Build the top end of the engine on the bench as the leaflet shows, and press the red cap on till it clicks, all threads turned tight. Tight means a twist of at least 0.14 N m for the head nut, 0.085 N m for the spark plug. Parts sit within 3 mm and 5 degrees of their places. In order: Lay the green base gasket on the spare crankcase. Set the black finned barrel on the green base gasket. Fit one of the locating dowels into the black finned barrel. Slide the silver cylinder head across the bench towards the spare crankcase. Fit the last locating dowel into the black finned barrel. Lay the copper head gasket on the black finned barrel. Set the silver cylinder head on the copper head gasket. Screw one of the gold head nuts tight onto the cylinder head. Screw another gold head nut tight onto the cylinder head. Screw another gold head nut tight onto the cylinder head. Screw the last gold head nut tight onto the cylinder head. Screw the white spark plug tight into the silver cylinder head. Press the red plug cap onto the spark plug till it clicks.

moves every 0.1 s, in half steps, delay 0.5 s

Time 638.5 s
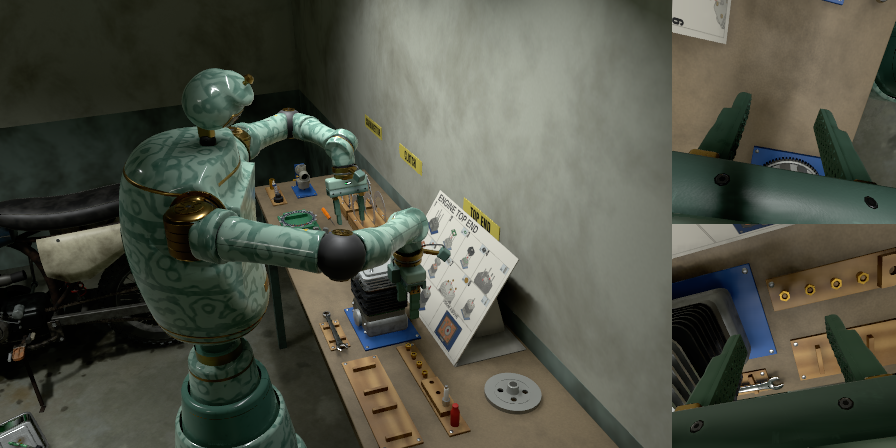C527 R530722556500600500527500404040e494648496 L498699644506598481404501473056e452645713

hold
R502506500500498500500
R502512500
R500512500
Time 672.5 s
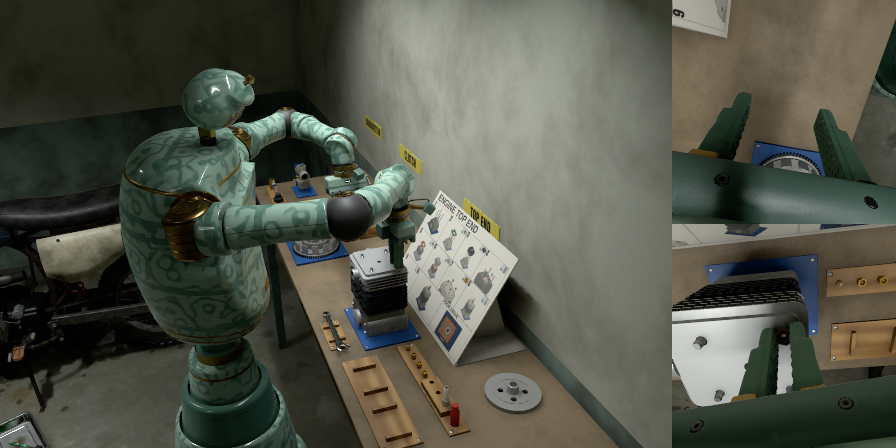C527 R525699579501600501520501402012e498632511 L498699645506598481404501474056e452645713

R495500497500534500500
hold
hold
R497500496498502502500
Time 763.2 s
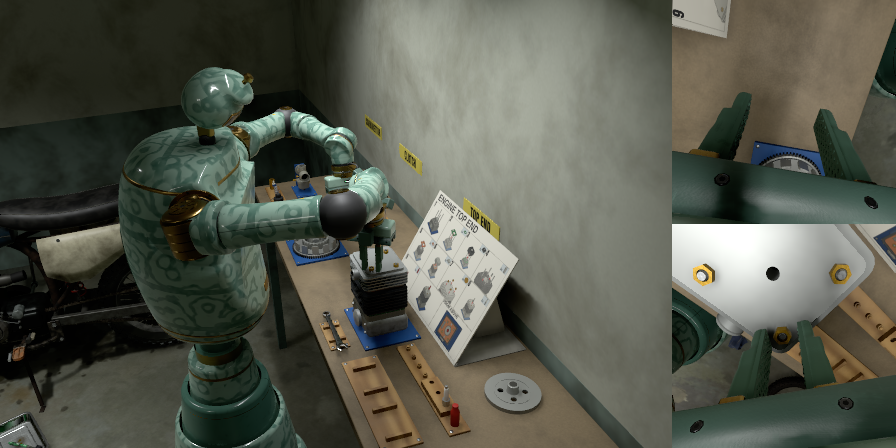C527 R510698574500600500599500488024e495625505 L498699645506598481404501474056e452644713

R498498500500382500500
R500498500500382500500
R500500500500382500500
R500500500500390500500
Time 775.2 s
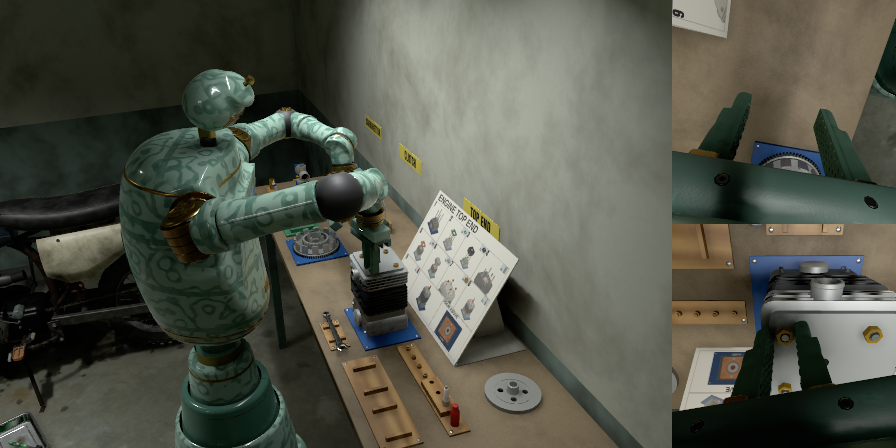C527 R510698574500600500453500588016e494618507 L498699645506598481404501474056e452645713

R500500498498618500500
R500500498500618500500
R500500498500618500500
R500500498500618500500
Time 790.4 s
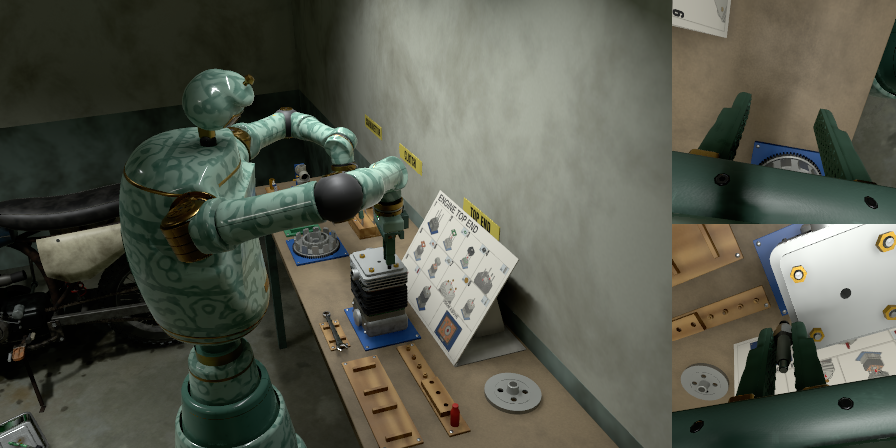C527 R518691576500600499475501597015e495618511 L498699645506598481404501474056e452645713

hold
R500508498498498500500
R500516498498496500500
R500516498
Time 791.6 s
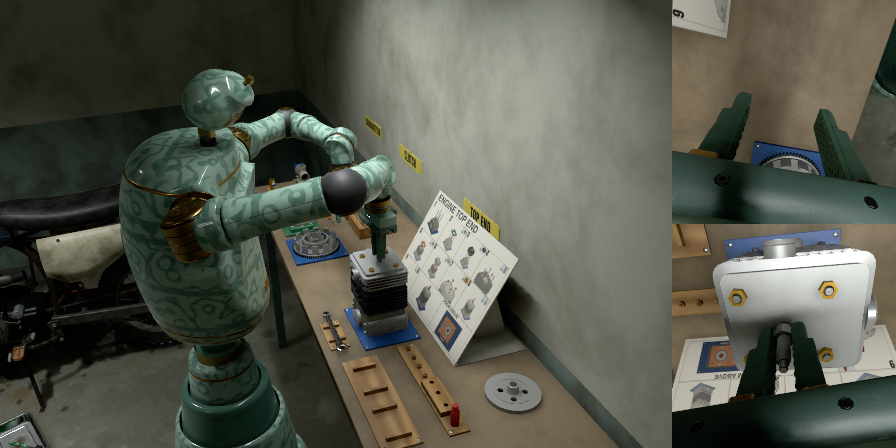C527 R515696585500600499459501591015e496621517 L498699645506598481404501474056e452645713

R500500498500618498500
R500500498500618498500
R500500498500618498500
R500500498500618498500
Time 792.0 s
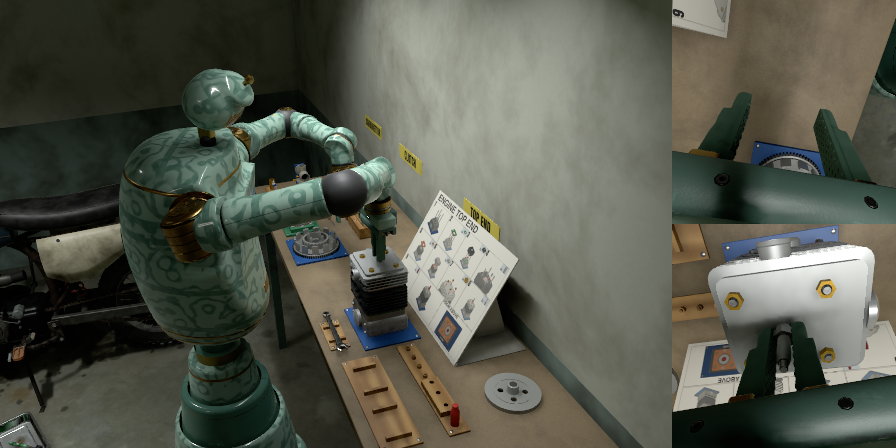C527 R515696585500600499483501599015e497622517 L498699645506598481404501473056e452645713

R500500498500618498500
R500500498500618498500e503520495
R500500498500618498500
R500500498500618498500
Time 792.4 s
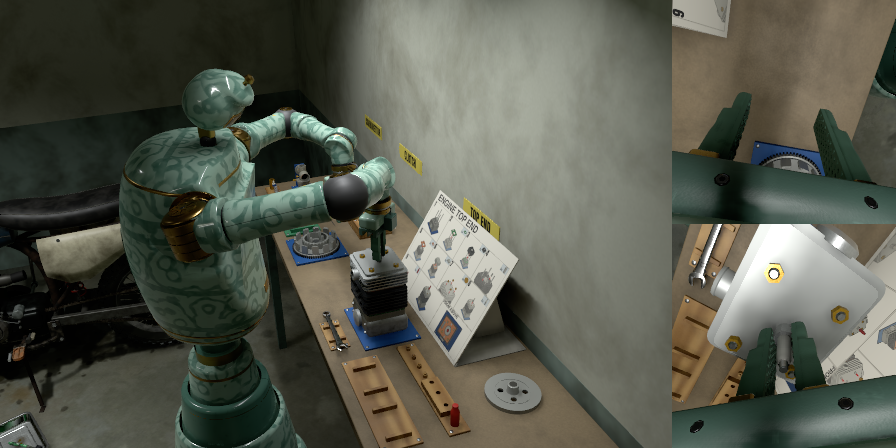C527 R515696585500600499566500575015e497624517 L498699645506598481404501473056e452645713

R500500498500618498500
R500500498500618498500
R500500498498618498500
R500500498498618498500
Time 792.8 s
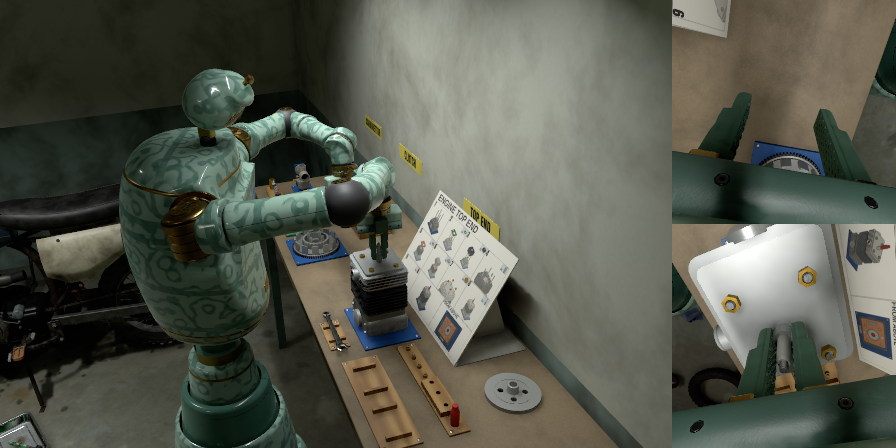C527 R515696585500600499600500506015e497627516 L498699645506598481404501474056e452645713

R500500498500618498500
R500500498500618498500
R500500498498616498500
R500500498498616498500e502530500
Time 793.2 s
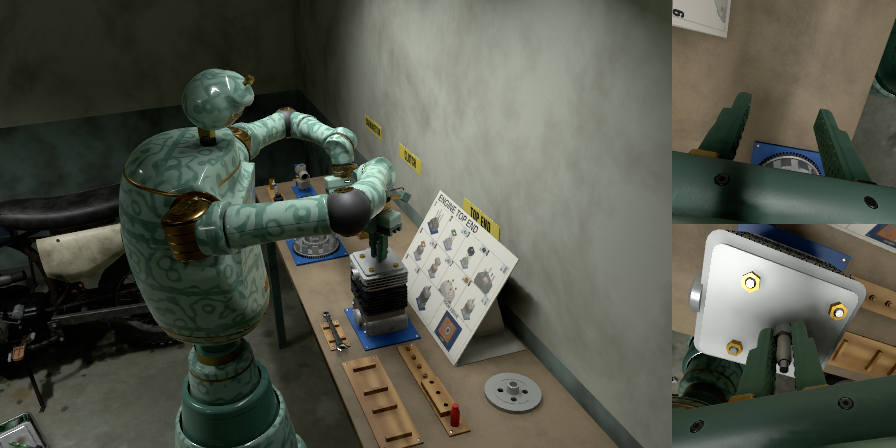C527 R515696585500600500567500425015e498631515 L498699645506598481404501474056e452645713

R500500498500618498500
R500500498500618498500
R500500498500618498500
R500500498500618498500
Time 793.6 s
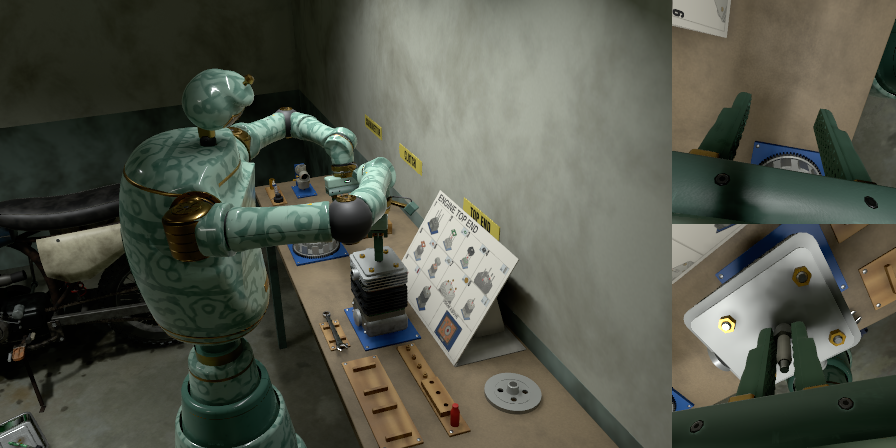C527 R515696585500600500483500402015e498635514 L498699645506598481404501474056e452645713

R500500498500602498512
R500500498500518500500
R500500498500428500500
R498500500500390500500
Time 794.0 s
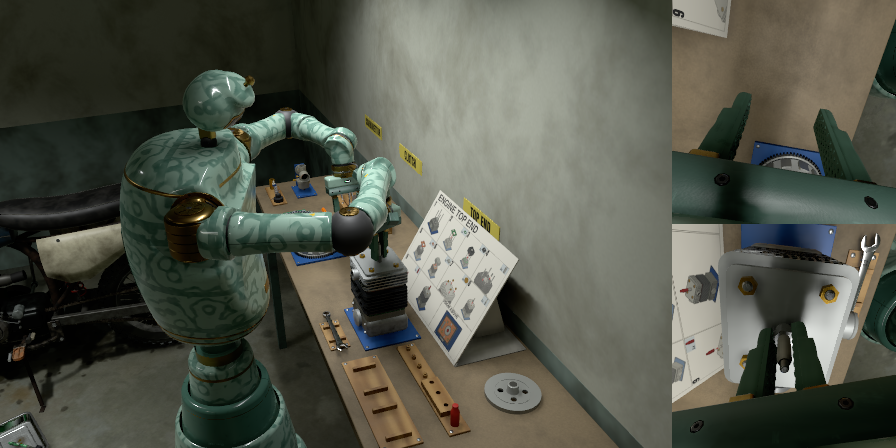C527 R515696585500600499412500452015e498641514 L498699645506598481404501474056e452645713

R498498500500382500500
R498498500498382502500
R500498500498382502500
R500498500500382502500
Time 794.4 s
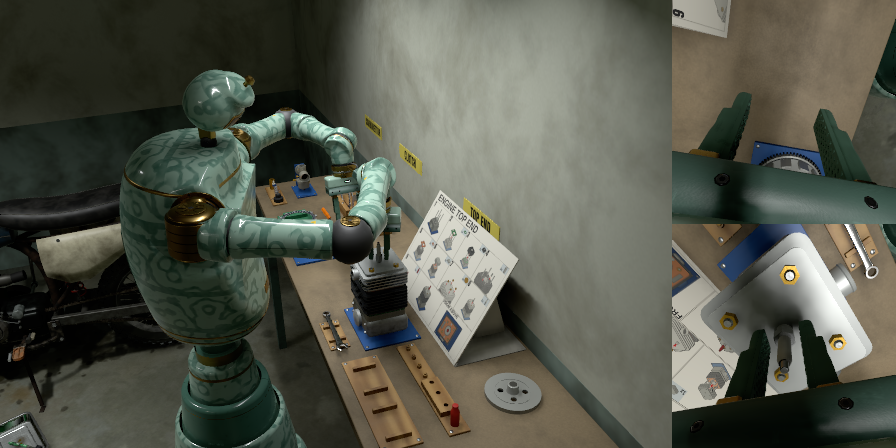C527 R515696585500600500400500499027e498643514 L498699645506598481404501474056e452645713

R498498500502382502500
R498500500502382500500
R500500498500382500500
R500498498500382502500
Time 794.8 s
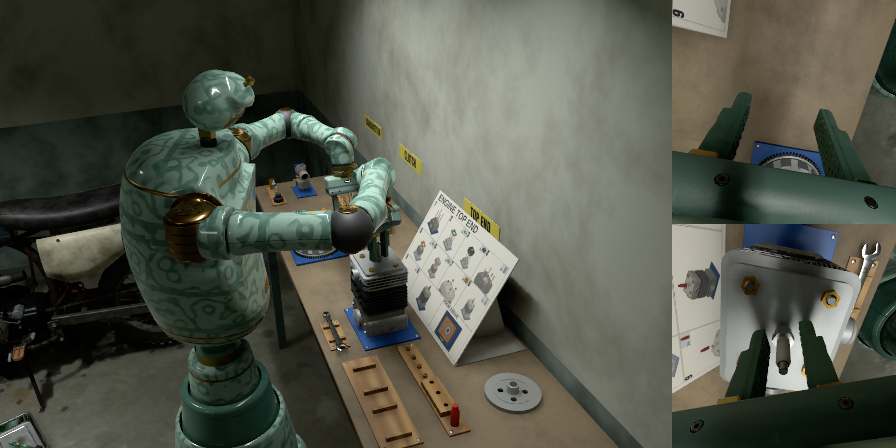C527 R515697585500600499430499429027e498638514 L498699645506598481404501474056e452645713

R500498500500384502500
R500498500500384500500
R498498500500382500500
R498498500500382502500
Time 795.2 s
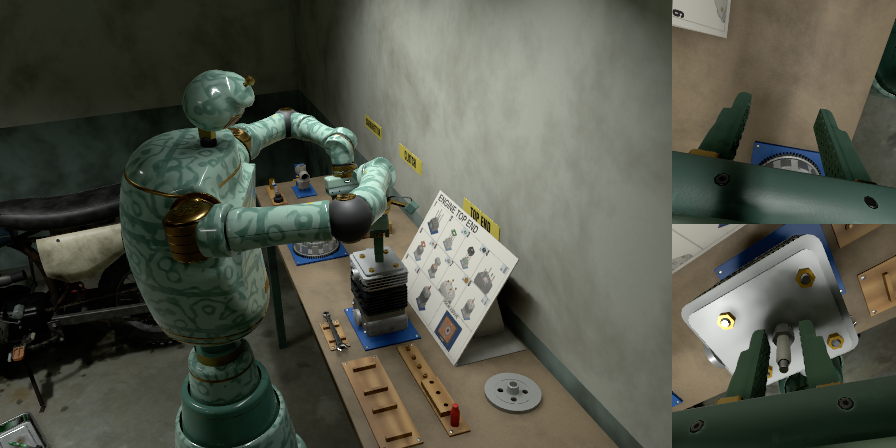C527 R515697585500600499523499403027e498632515 L498699645506598481404501474056e452645713

R500500500500382502496
R500498500500382502500
R498498500500382502500
R498498500500382500500
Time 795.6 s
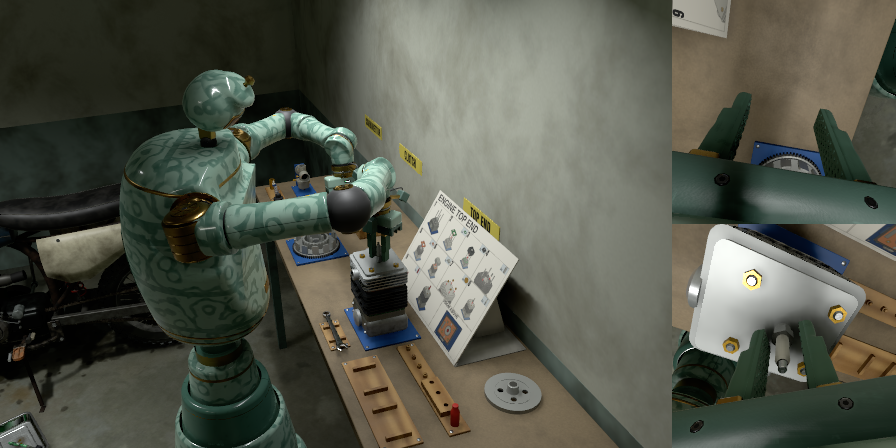C527 R515697585500600499585499447027e498628516 L498699645506598481404501474056e452645713

R500500498500382500500
R500500500500382502500
R500498500500382502500
R500498500500382500500
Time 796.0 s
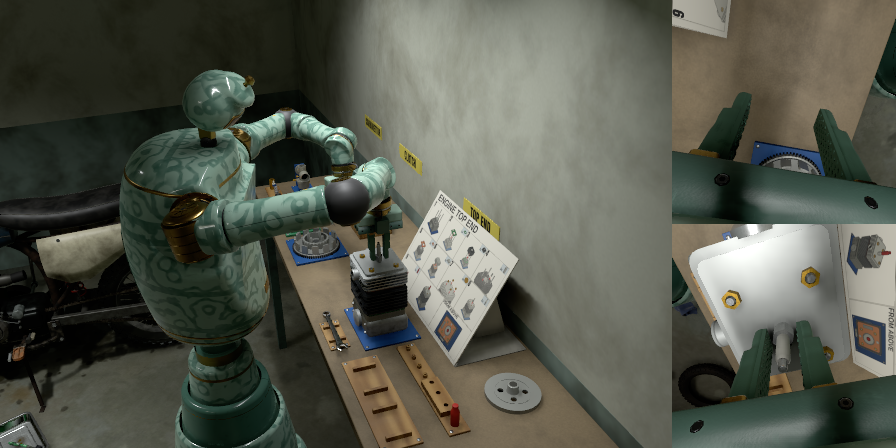C527 R515697585500600499594500534023e497625517 L498699645506598481404501474056e452645713

R498500500500392500500
R498500498498432500500
hold
hold
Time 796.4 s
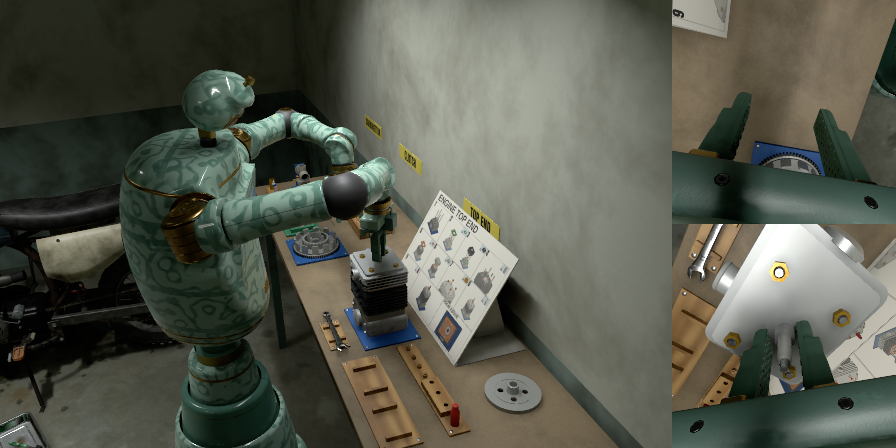C527 R515697585500600499532501595023e497622517 L498699645506598481404501474056e452645713

hold
R500498500500550500477
R500498500502600500486e503514495
R500500498502616498500
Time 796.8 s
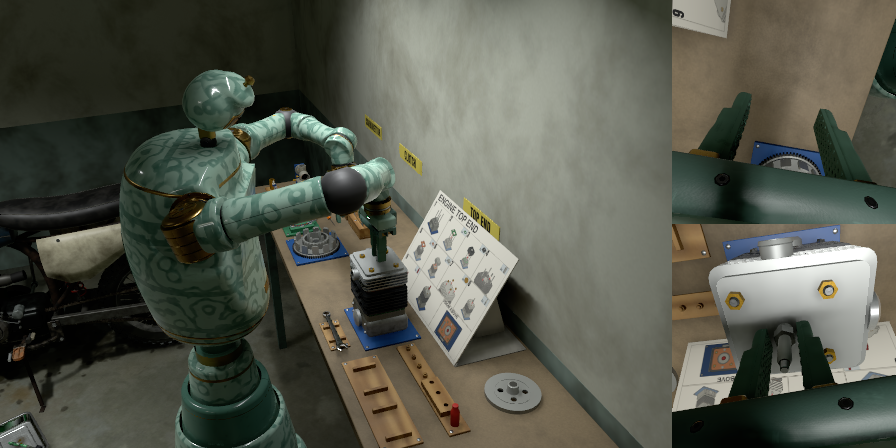C527 R515697585500600499460501591023e496620518 L498699645506598481404501474056e452645713

R500500498500618498500
R500500498500618500494
R500500498500618498500
R500500498500618498500
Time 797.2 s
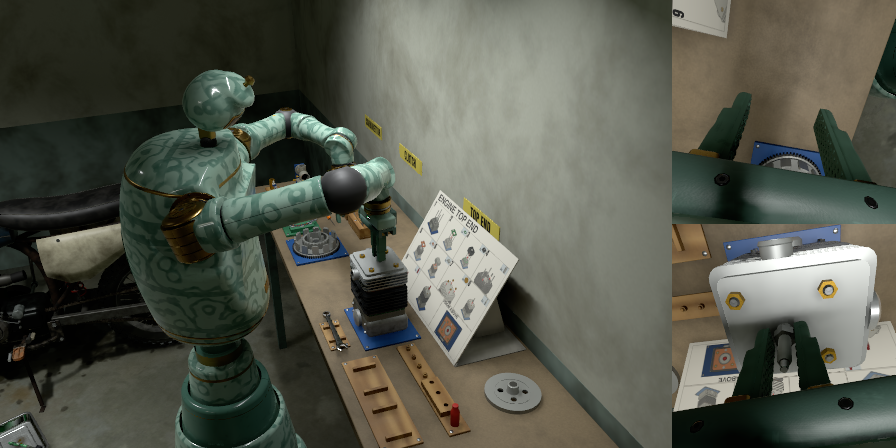C527 R515697585500600499472501596015e496620518 L498699645506598481404501473056e452645713

R500500498500618498500
R500500498500618498500e503518493
R500500498500618498500
R500500498500618498500
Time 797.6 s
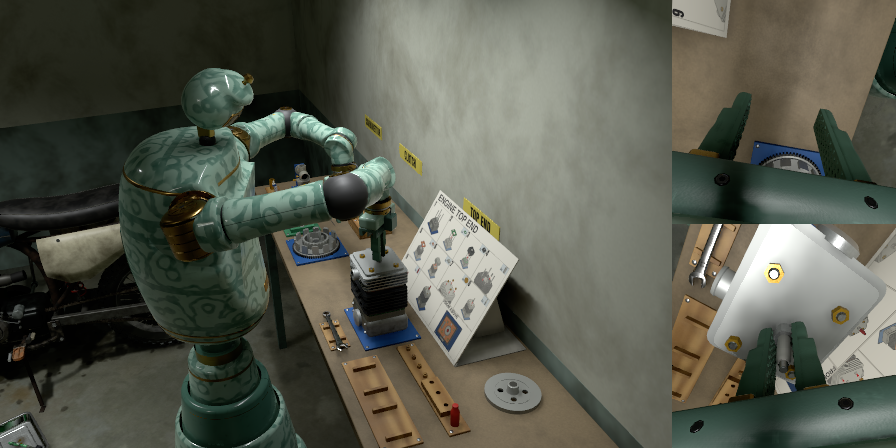C527 R515697585500600499558501582015e497623517 L498699645506598481404501473056e452645713

R500500498500618498500
R500500498500618498500
R500500498498618498500
R500500498498618498500
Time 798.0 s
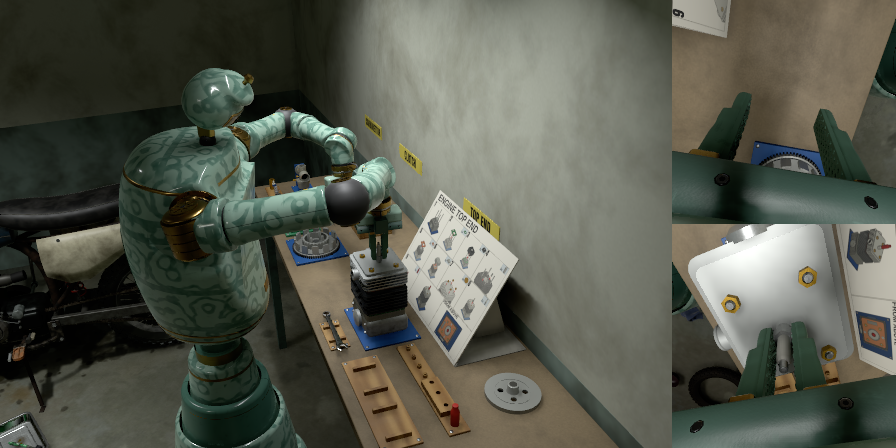C527 R515697585500600499600500506015e497626516 L498699645506598481404501473056e452645713

R500500498497618496500e502522498
R500500498498616498500
R500500498500618498500
R500500498500618498500
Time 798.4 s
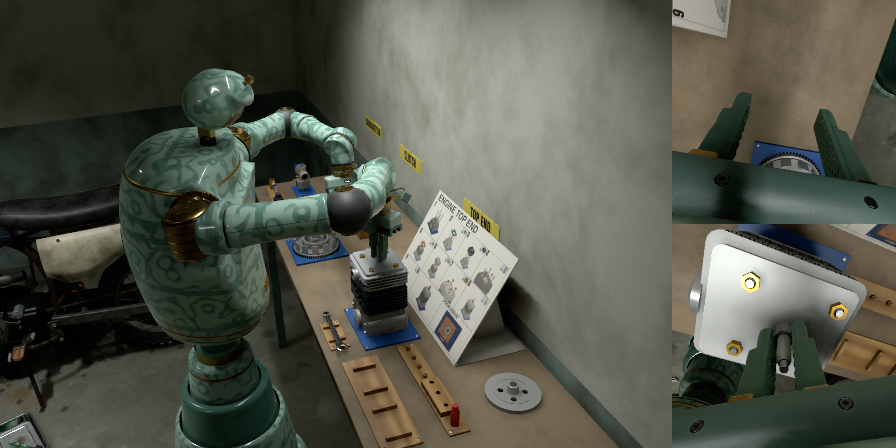C527 R515697585499600500558500418015e498631515 L498699645506598481404501474056e452645713

R500500498500618498500
R500500498500618498500
R500500498500618498500
R500500498500618498500
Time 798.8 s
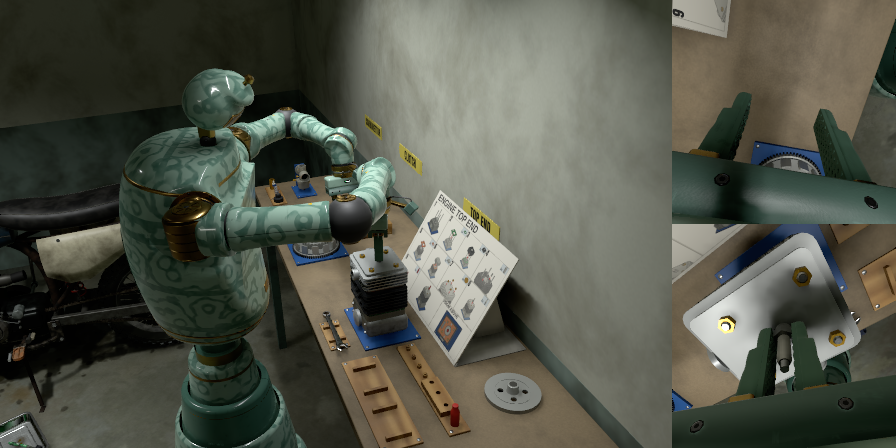C527 R515697585500600499472499404015e498636514 L498699645506598481404501474056e452645713

R500500498500600498512e498532500
R500500498500518500500
R500500498500430500500
R498500500500388500500
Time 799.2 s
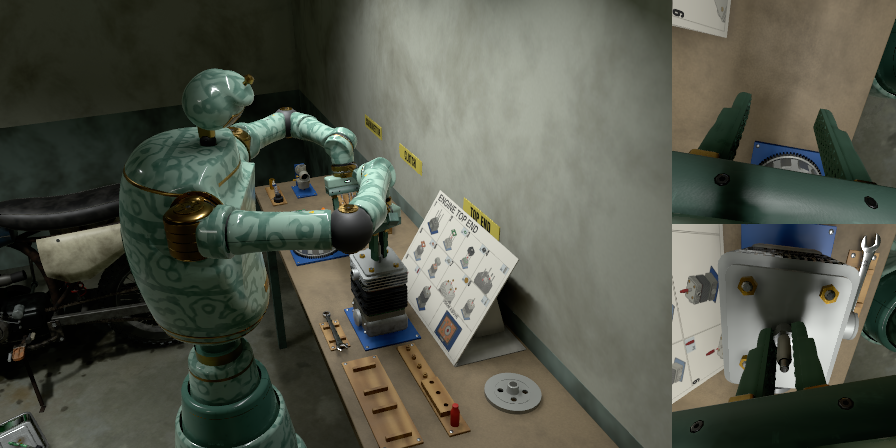C527 R515697585500600499412500452015e498640514 L498699645506598481404501474056e452645713

R498498500500382500500
R498498500500382502500
R500498500500382502500
R500498500500382502500
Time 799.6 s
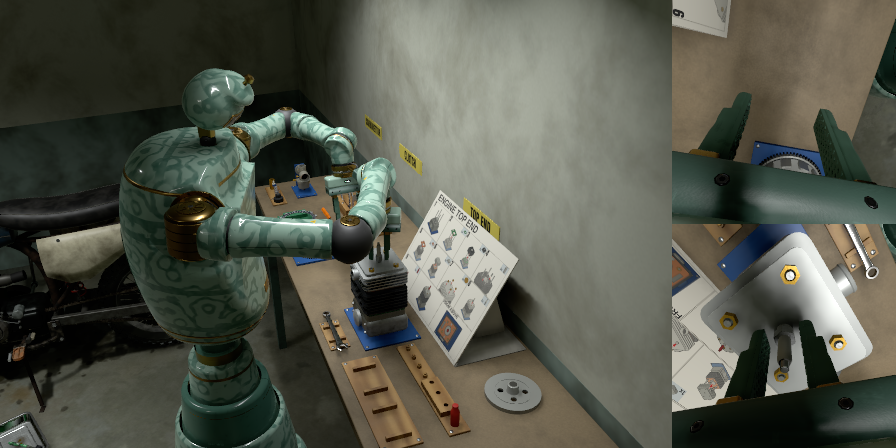C527 R515697585500600499400500508027e498645514 L498699645506598481404501474056e452645713

R498500500500382500500
R498500500500382500500
R500498500500382502500
R500498498500384502500
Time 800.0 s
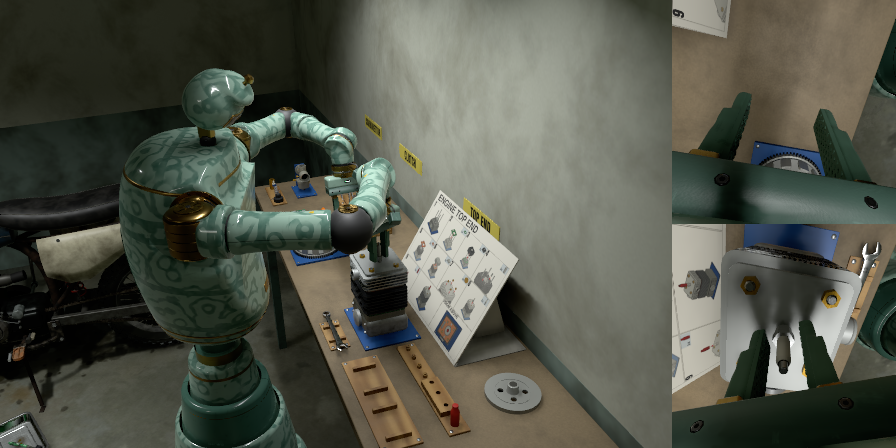C527 R515697585500600499430499429027e498638514 L498699645506598481404501474056e452645713

R500498498500382500500
R498498500500382500500
R498498500500382502500
R500498500500382502500
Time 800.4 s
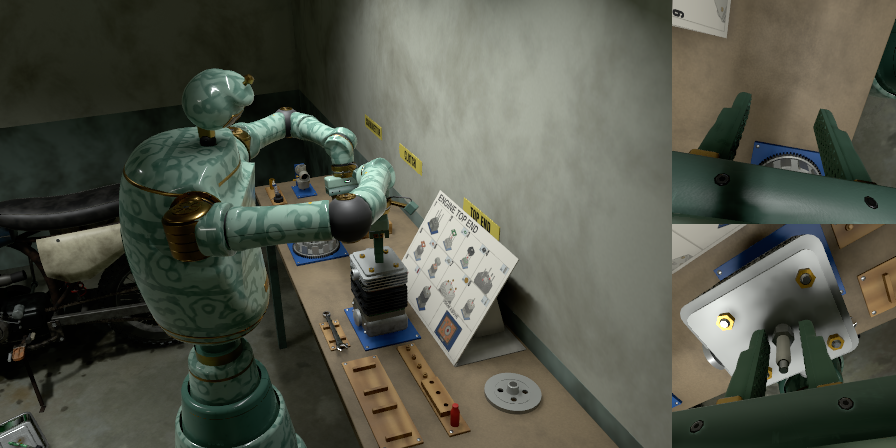C527 R515697585500600499524499403027e498632515 L498699645506598481404501474056e452645713

R500500500500384502496
R498500500500382502500
R500498500500382502500
R500498500500382500500
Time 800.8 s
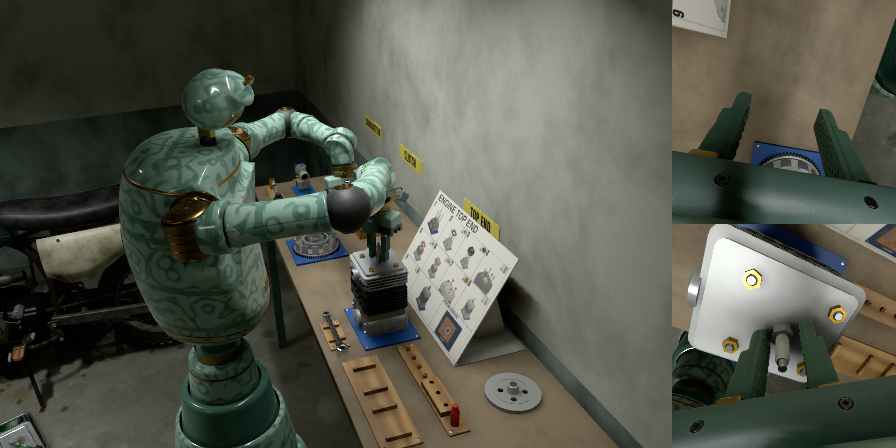C527 R515697585501600499585499448027e498628516 L498699645506598481404501474056e452645713

R498498500500384500500e498492502
R498498500500382502500
R500500498500382502500
R500500498500382500500
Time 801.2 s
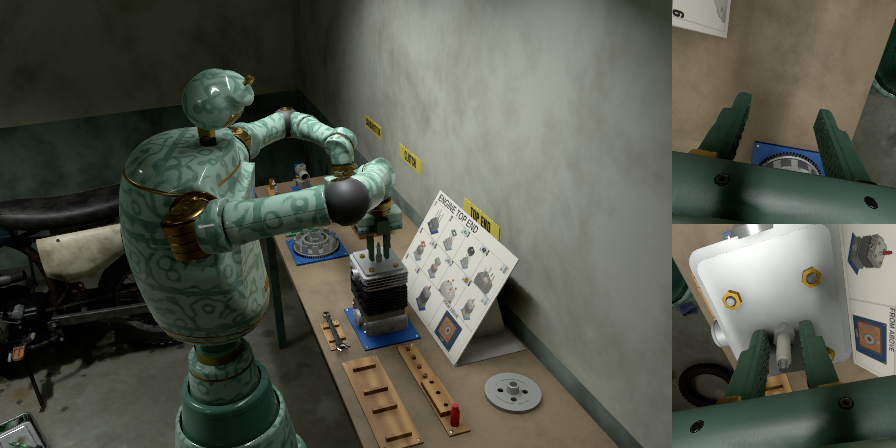C527 R515697585500600499589500545027e497624517 L498699645506598481404501474056e452645713

R500498500500390500500
R498498500498432500500
hold
R500500500500498500500
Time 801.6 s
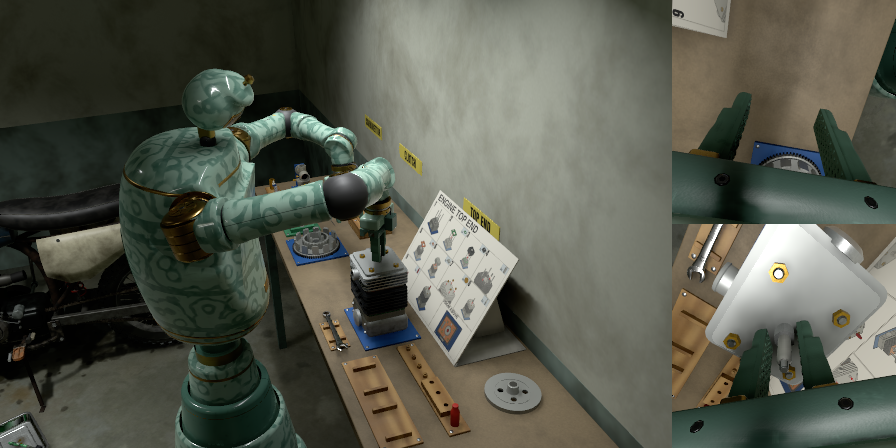C527 R515697585500600499532501595023e497622517 L498699645506598481404501474056e452645713

hold
R500498500500508500477
R498498500500550500500
R498500500500594500491
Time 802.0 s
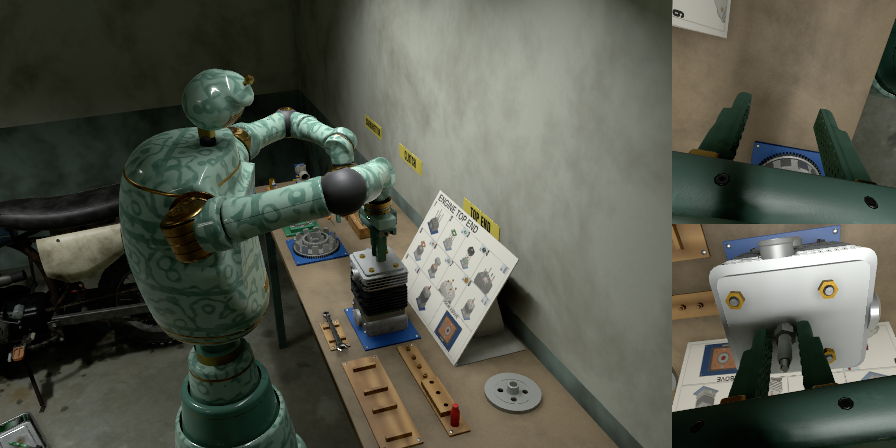C527 R515697585500600499460501591023e496620518 L498699645506598481404501474056e452645713

R500500498500614500500
R500500498500618498500
R498500498500618498494
R500500498500618498500e503516495
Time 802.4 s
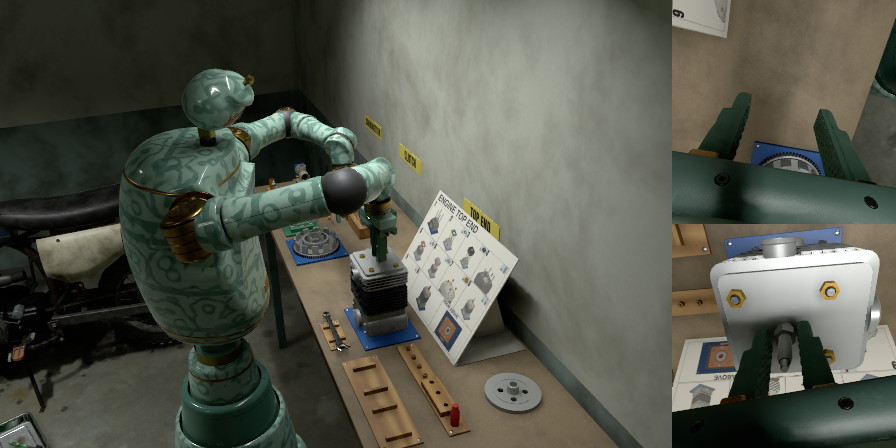C527 R515697585500600499461501592019e496620518 L498699645506598481404501474056e452645713

R500500498500618498500
R500500498500618498500
R500500498500618498500
R500500498500618498500
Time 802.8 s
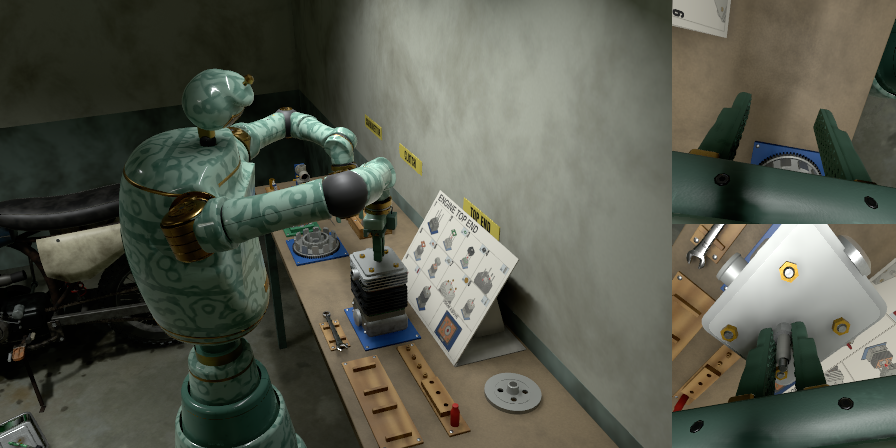C527 R515697585500600499548501588015e497623517 L498699645506598481404501473056e452645713

R500500498499618496500
R500500498499618496500
R500500498500618498500e504522497
R500500498500618498500
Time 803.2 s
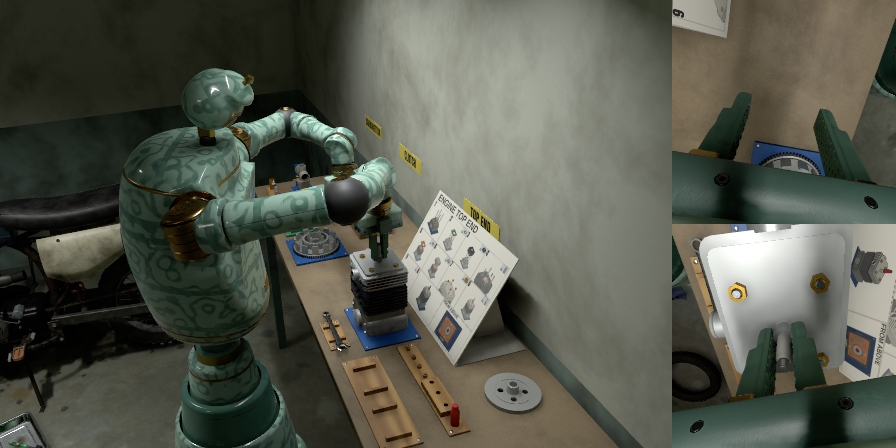C527 R515697585499600499596501528015e497625516 L498699645506598481404501473056e452645713

R500500498500618498500
R500500498498618498500
R502500498498618498500
R502500498500618498500
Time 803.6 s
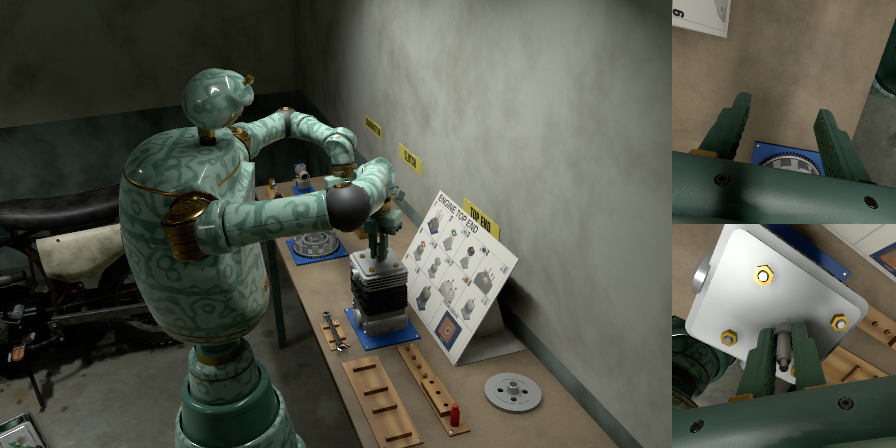C527 R515697585500600499582500442015e498628515 L498699645506598481404501473056e452645713

R502502498500618498500
R502502498500618498500
R501502496500618498500e500532498
R499502496498618498500
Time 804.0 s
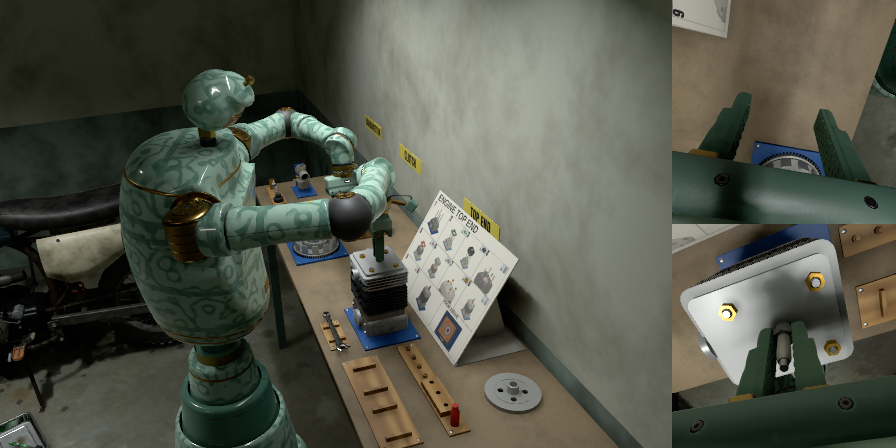C527 R515697585500600499506499400015e498633515 L498699645506598481404501474056e452645713

R499502496500618498500
R499502496500602498512
R499502496500518500500
R500500498500428502500
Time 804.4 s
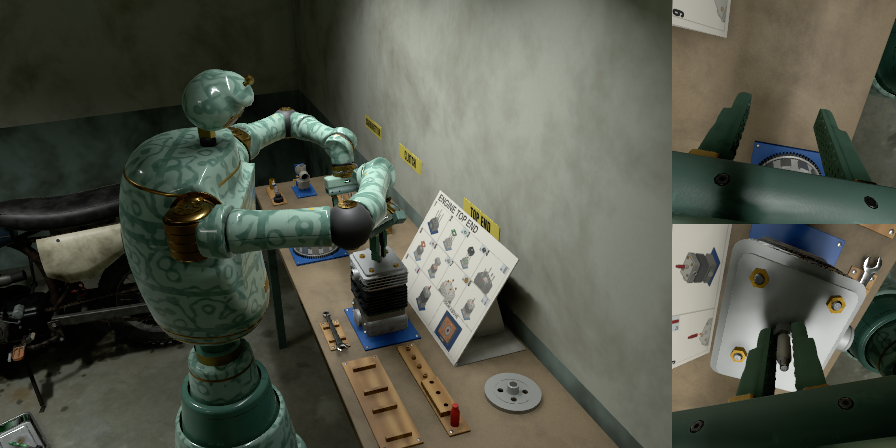C527 R515697585500600500425500433015e498638514 L498699645506598481404501473056e452645713

R498498500498390500500
R498498502500382500500
R498498502500382502500
R500498498500382502500
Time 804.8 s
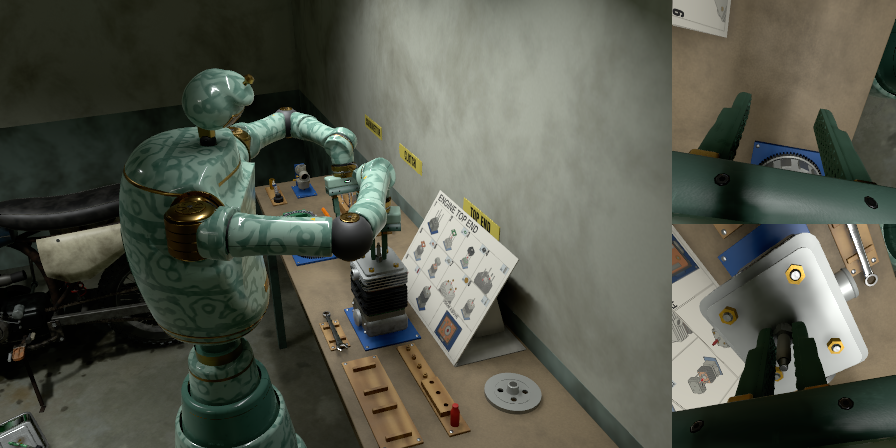C527 R515697585500600499401500512027e498644514 L498699645506598481404501473056e452645713

R500498500500382502500
R498498500500382500500
R498498500500382500500
R500498498500382502500
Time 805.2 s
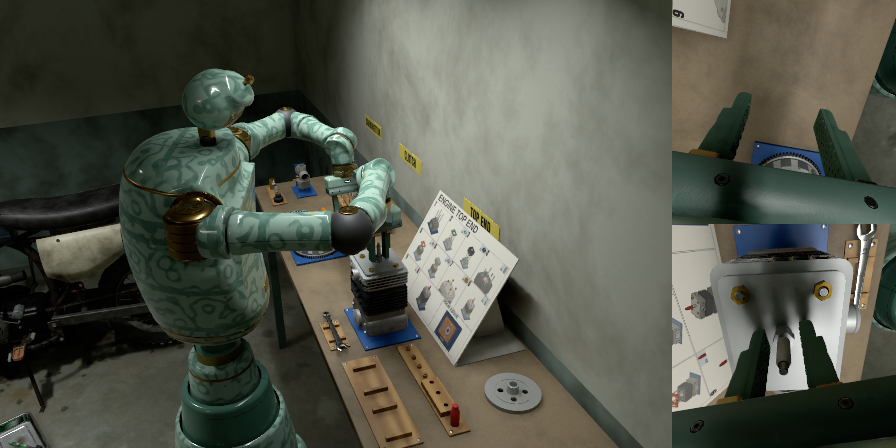C527 R515697585500600499416500446027e498639514 L498699645506598481404501474056e452645713

R500498500500384502500
R498500500500382502500
R498500500500382502500
R500498500500382500500e498488502
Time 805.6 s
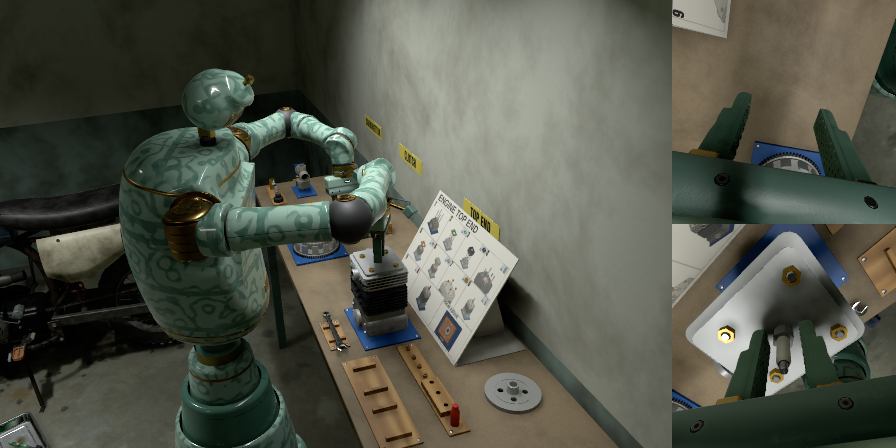C527 R515697585500600499490499401027e498633515 L498699645506598481404501474056e452645713

R500498500500382500500
R498498500500382502496
R498498500500382502500
R500498500500384502500
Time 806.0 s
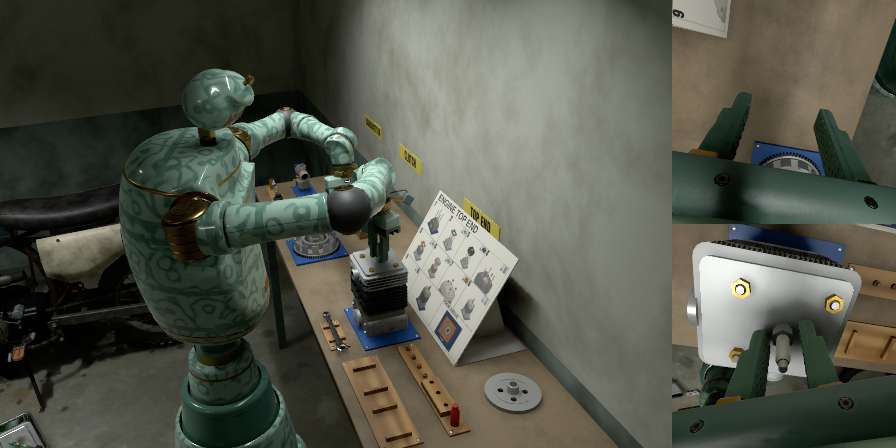C527 R515697585500600499572499430027e498629516 L498699645506598481404501474056e452645713

R500500500500384502500
R500500498500382502500
R500498498500382500500
R498498500500382500500
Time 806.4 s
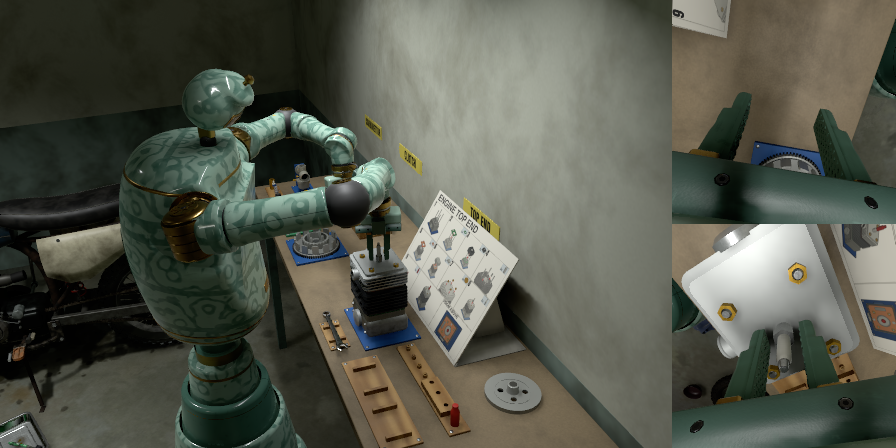C527 R515697585500600499599500513024e497626516 L498699645506598481404501474056e452645713

R498500500500382502500
R500500500500390502500
R500498500500432500500
hold
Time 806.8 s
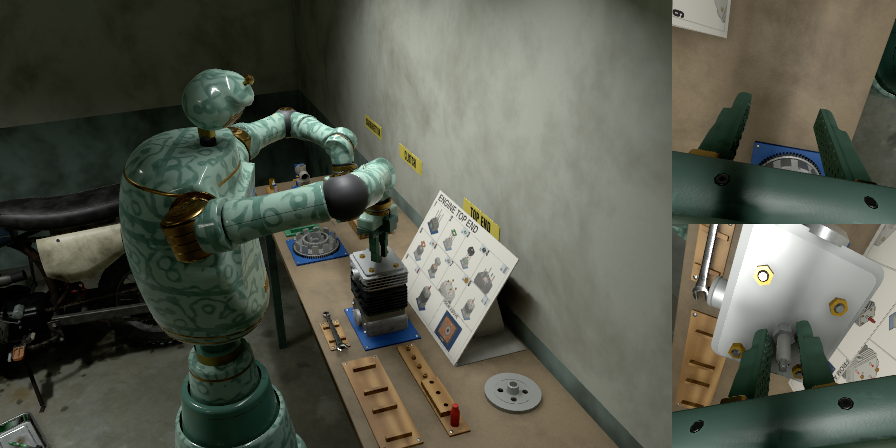C527 R515697585500600499552501585023e497623517 L498699645506598481404501474056e452645713

hold
R500500500500500500500
hold
hold
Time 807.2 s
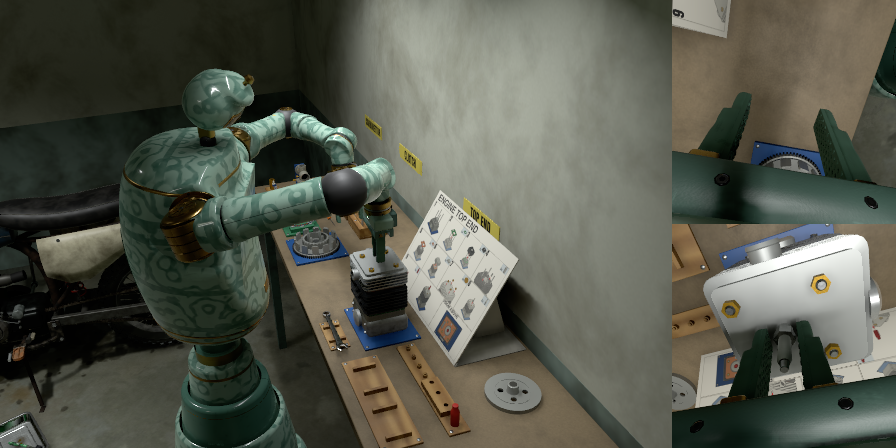C527 R515697585500600499468501595023e496621518 L498699645506598481404501473056e452645713

R498500498500550500477
R498500498500600500486
R498500500500616498500
R500498498500618498500e503514493
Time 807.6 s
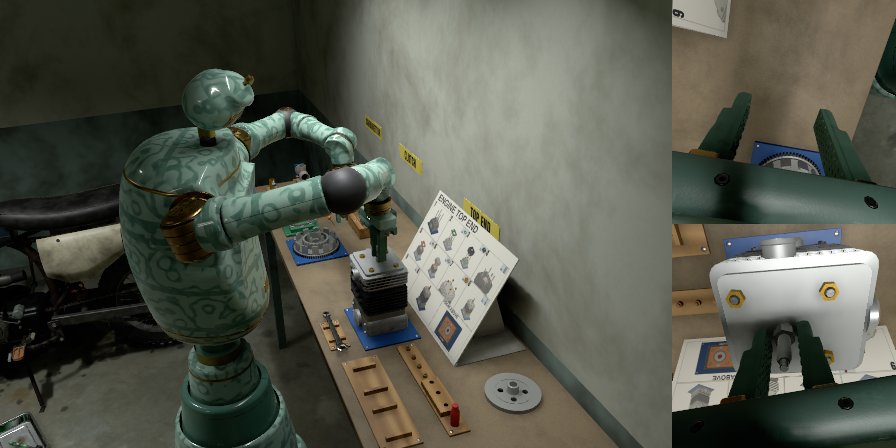C527 R515697585500600499459501591023e496620518 L498699645506598481404501474056e452645713

R500500498500618500500
R500500498500618500500
R500500498500618498500
R500500498500618498500
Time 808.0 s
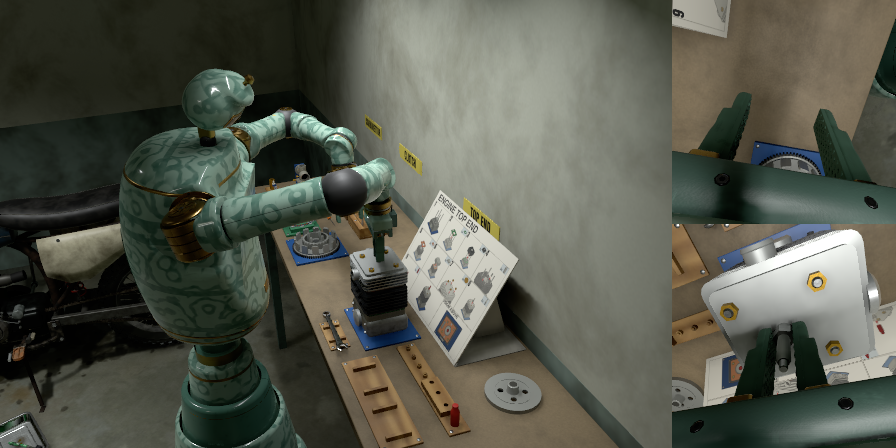C527 R515697585500600499505501600016e496621518 L498699645506598481404501473056e452645713

R500500498500618498500
R500500498500618498500
R500500498500618498500
R500500498500618498500
